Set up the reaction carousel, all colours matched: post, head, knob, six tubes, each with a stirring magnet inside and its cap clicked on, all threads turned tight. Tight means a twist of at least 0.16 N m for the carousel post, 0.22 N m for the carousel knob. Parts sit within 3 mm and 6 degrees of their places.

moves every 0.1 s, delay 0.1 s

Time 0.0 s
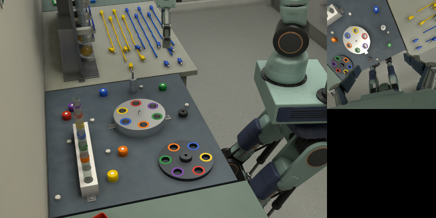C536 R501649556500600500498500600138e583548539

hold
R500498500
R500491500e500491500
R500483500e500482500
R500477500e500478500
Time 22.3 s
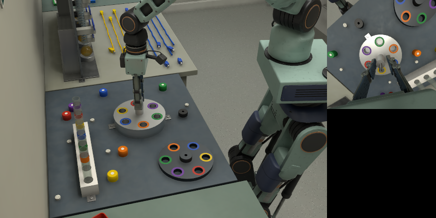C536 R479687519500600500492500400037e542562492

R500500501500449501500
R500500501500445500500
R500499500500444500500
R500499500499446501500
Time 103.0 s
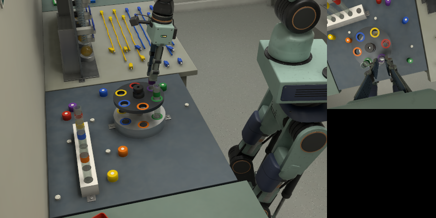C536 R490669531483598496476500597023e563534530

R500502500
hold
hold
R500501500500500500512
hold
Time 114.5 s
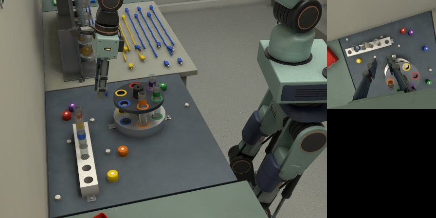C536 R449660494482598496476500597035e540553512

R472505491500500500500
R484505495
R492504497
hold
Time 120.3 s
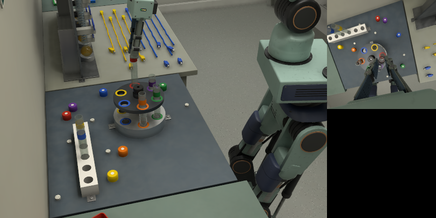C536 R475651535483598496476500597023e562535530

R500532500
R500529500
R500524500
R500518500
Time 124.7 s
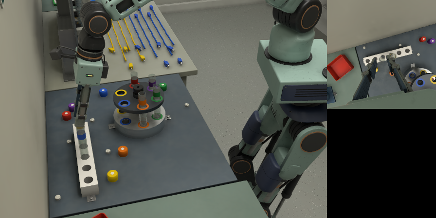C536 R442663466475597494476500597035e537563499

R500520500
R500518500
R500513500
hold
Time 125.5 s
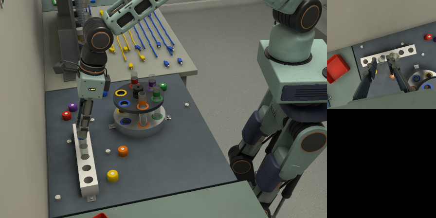C536 R442673466475597494476500597035e535566497

hold
hold
hold
hold
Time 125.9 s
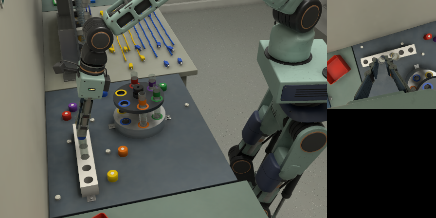C536 R442673466475597494477500597023e535566497

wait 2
R500494500
R500486500
R500473500
R500462500e510487501
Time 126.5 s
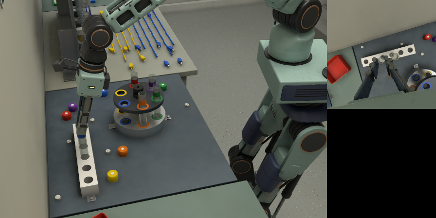C536 R442670466475597494477500597023e536565498

R501454501
R502450502
R504449506
R505448509
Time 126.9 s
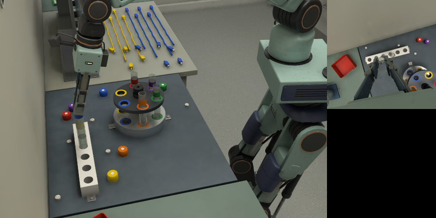C536 R442651467475597494477500597023e540559499

R509453515
R513458521
R519471531
R524485538
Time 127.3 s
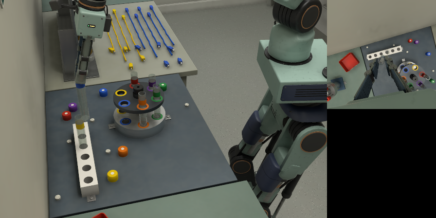C536 R446630473474596494477500597023e547549505

R526501541
R525514541
R524521541
R524523540
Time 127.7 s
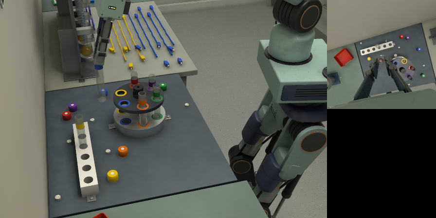C536 R457629490474596494477500597023e558539514

R522522536
R520522531
R513517521
R506512511
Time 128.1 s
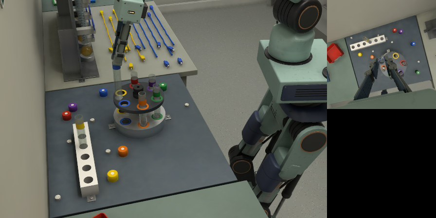C536 R467639506474596494477500597023e565535521

R502506503
R501504501
hold
R500500500500499500500
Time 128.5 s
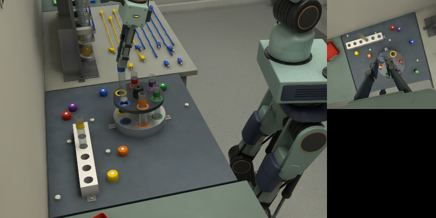C536 R469643509475597494477500597023e565534522

R500499500
hold
hold
hold
R500506500
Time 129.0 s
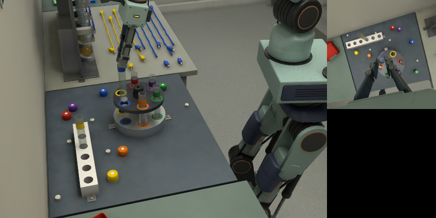C536 R469642509475597494476500597023e565534522

R500512500
R500519500
R500525500
R500534500501500501500
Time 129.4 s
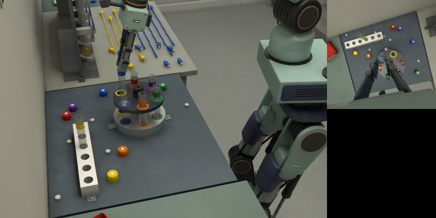C536 R469647509475597494476500597023e563535521

R500539500
R500536500
R500530501
R500522500
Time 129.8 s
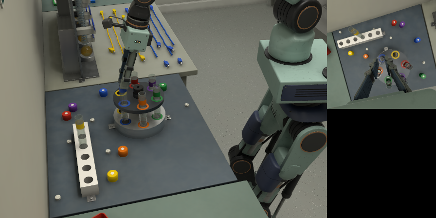C536 R469663509474597494476499597023e555540519

R500517500
R500510500
hold
hold
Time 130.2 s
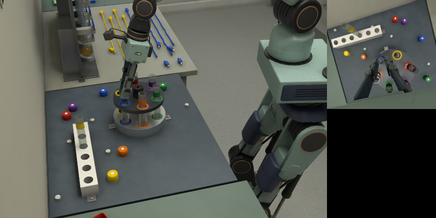C536 R469670509474596494476499597023e551542519

R500500500500500500512
hold
hold
hold
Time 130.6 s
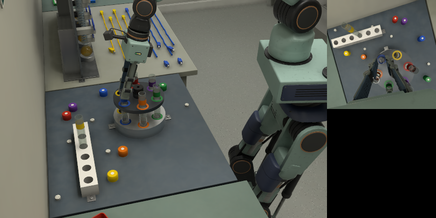C536 R469670509474596494476499597033e551542519

hold
hold
R500495500
R500489500
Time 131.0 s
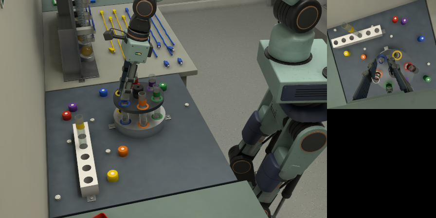C536 R469670509474596494476499597035e551542519

R497482497500500499500
R492480492e505499493
R482483482500500498500
R473488472501500498500
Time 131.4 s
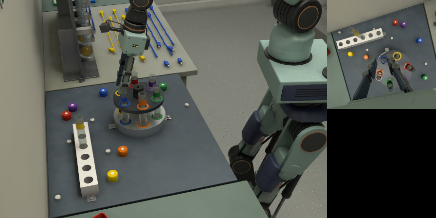C536 R466663506475597494476500597035e554541518

R468493468501500498500
R467496465500500498500
R467498466500500498500
R466500466500500498500
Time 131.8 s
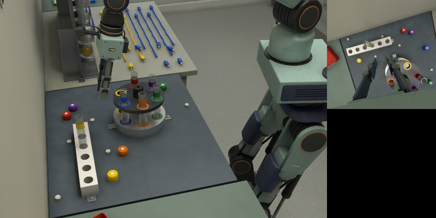C536 R452660492479598495476500597035e546549510

R468503469500500498500
R473504473500500498500
R482505482
R491506490
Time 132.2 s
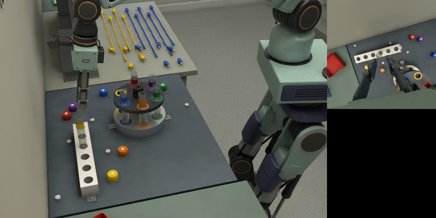C536 R440661480484599496476500597035e534563504

R496504496500500501500
hold
hold
hold
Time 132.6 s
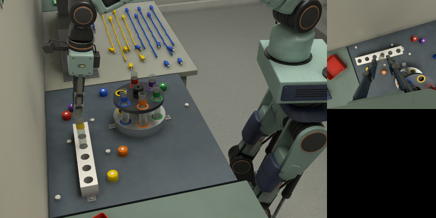C536 R438663478483599496476499597035e532567502

hold
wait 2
R500505499
R501510499
R501517499
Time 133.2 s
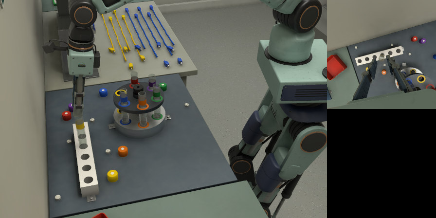C536 R438663478483598496476500597035e532567502

R500520499
R500518500
R500512501
R500506501
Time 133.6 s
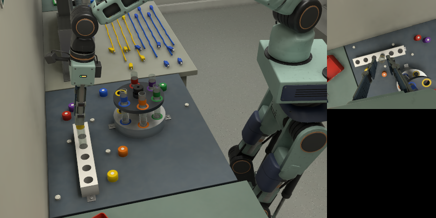C536 R439671478483598496476500597035e530570501

hold
hold
R500499500500500500465
hold
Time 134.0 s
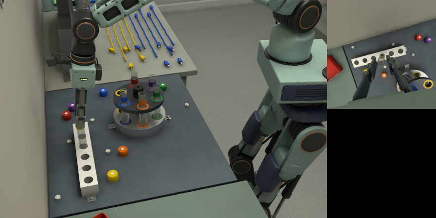C536 R439673478483598496476500597035e530571501

hold
hold
hold
hold
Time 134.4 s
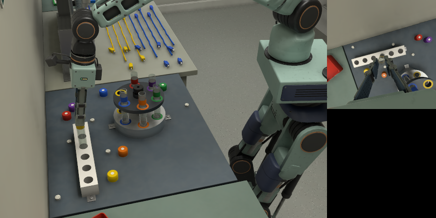C536 R439672478483598496476500597023e530570501

hold
hold
R500494500
R500485500
R501472500
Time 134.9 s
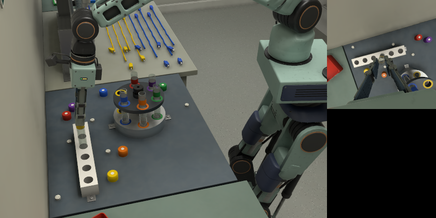C536 R439672478483598496476500597023e530570501

R502462502
R507457511
R512459522
R518466533
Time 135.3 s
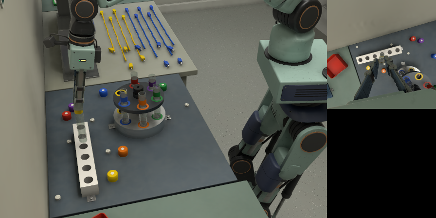C536 R440657480483598496476499597023e534563504

R522474540
R524482543
R525487545
R525491545
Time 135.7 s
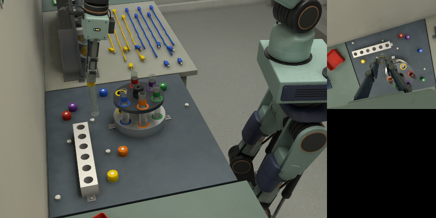C536 R449644496482598496476500597023e545549513

R525492546
R524494544
R522497539
R515502527
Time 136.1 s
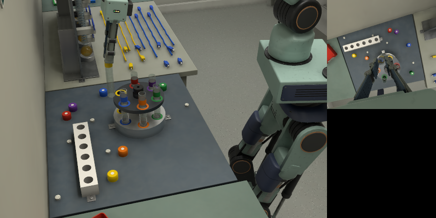C536 R460641515482598496476500597023e554540522

R508505514e504497501
R503504505
R501502502
hold
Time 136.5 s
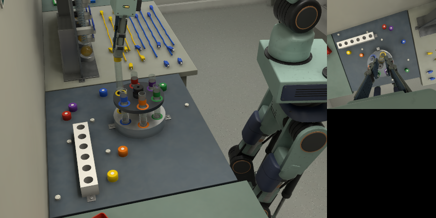C536 R464642523483598496476500597023e557538524

hold
R500500500
hold
hold
R500505500
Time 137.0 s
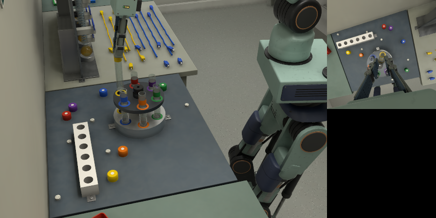C536 R464642524483598496476500597023e557538524

R501510501
R500514501
R500516500
R500523500
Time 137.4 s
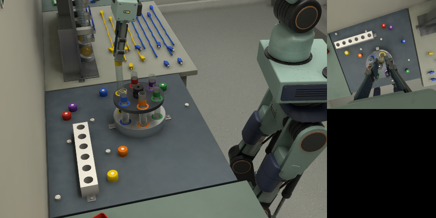C536 R464647524483599496476500597023e556538524

R500530500
R500533499
R500532500
R500529500
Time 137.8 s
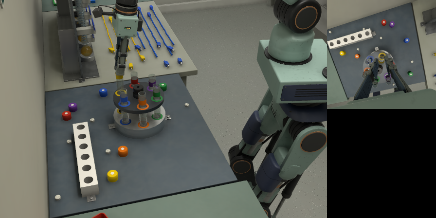C536 R464660524483599496476500597023e551542523

R500524500
R500518500
R500512500
R500506500
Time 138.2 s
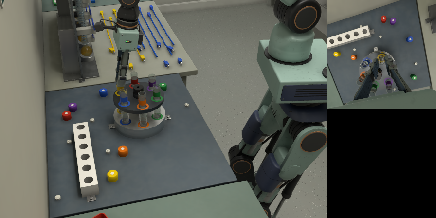C536 R464670524483599496476500597023e546545523

hold
hold
R500502500500500500512
hold
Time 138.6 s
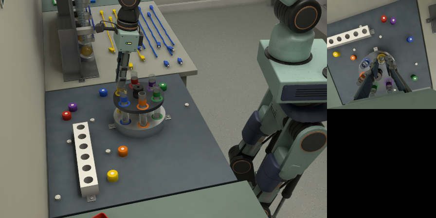C536 R464670524483598496476500597023e545546523

hold
hold
hold
hold
R500493500
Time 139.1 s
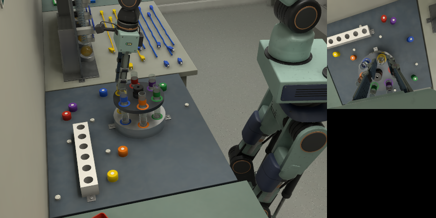C536 R464671524483598496476500597035e545546523

R499486500500500500495
R493482499500502499500
R484484498500504498500
R469496496500506497500
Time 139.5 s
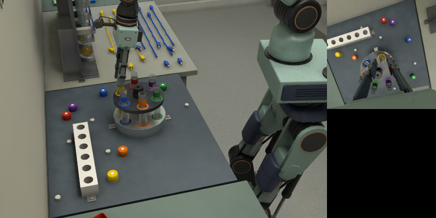C536 R463666524483599496478500597030e547545523

R458509495501508496500
R457524495501510495500
R461534496501510495500
R472543497500510496500
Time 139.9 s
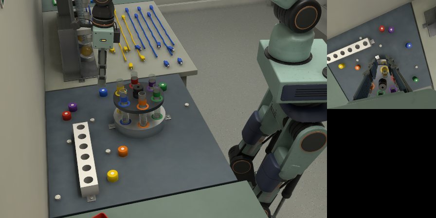C536 R447669522490599499489500599030e533558519

R481548498500510496500
R489550499500509496500
R493546499500508497500
R497532500499506498500
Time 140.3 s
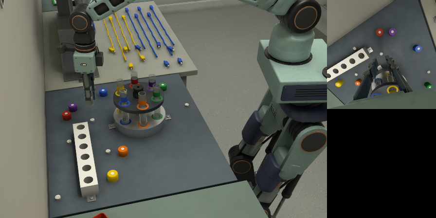C536 R438689521498600501504499600030e519580518

R499519500499504499500
R500508500
R501504499
R500501500
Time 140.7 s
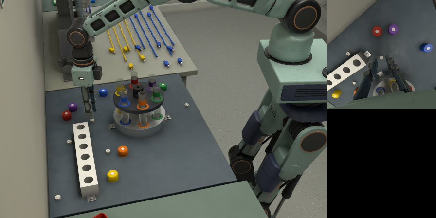C536 R438699521500600500510500599030e516588519

hold
hold
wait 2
R500506499
R500513499e498510494
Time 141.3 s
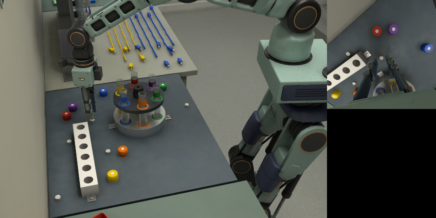C536 R438699521500600500510500600030e516588519

R500515500e497511496
R500513500
R500508501
hold
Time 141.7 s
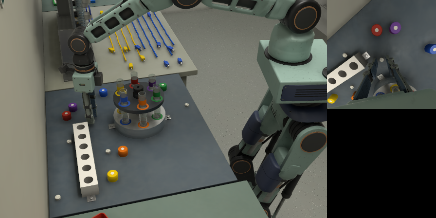C536 R438705521500600500510500600030e515592518

hold
R500500500500500500470
hold
hold
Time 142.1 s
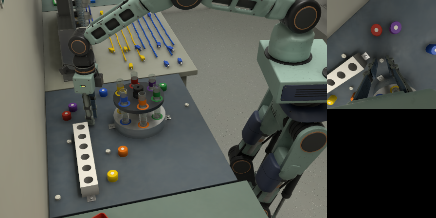C536 R438706521500600500510500600027e515592518

hold
hold
hold
hold
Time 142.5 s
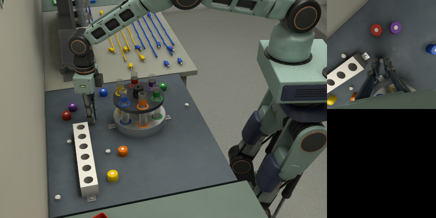C536 R438706521500600500510500600013e515592518

hold
R500493500
R500485500500498500500
R501471500500496500500
R503459500500493500500
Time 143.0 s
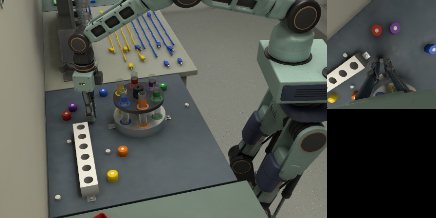C536 R438703521500600500509500600013e515590518

R507451501500492500500
R510450502501492499500
R515451502501491499500
R522452502500490499500
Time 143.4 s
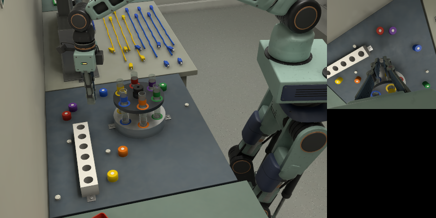C536 R440683521499600500498500600013e521576518

R531457503500491499500
R537465504500491499500
R539475504500492499500
R536484504500493499500
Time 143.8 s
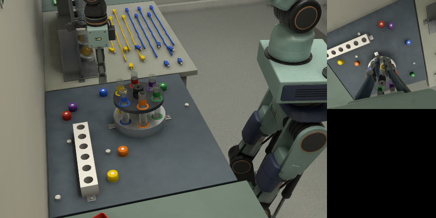C536 R452664522499600500484500599013e534558519

R524496502500495499500
R511505501
R504507500500499499500
R501504500
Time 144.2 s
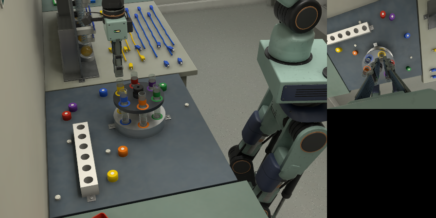C536 R463661524500600500476500597013e542549521

hold
R500501501
hold
hold
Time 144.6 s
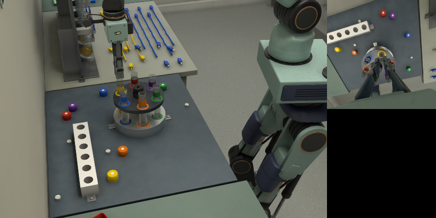C536 R464662524500600500476500597013e541549521

hold
R500503500
R500507500
R500509500
R500507500
